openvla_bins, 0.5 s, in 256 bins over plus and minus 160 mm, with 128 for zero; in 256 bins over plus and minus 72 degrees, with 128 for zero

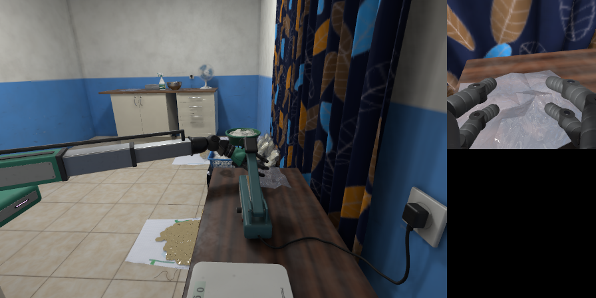R 176 80 967, 90 43 -2, -18 33 -93, 57, tips 18 -37 147, 18 37 147, -18 37 147, -18 -37 147. Camera 458, -2 -94 -33

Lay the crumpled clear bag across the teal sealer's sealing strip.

131 148 133 130 126 140 116 128 128 128 128 128 128 128 128 128 128 128 128
